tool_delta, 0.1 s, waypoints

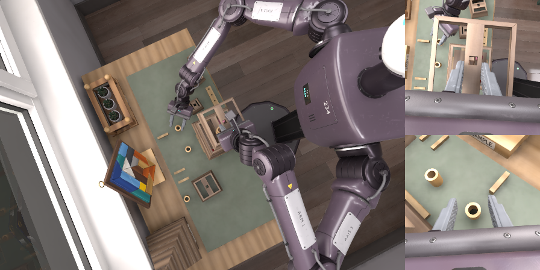R -127 1102 173, -23 71 -67, -95 0 33, 48. L 81 764 121, -22 87 44, 90 0 44, 25. Base. Camera 1191, 0 99 12, 100 0 0

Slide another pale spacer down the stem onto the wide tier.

R474499528500499500500 L479500537500500500475 B500500500
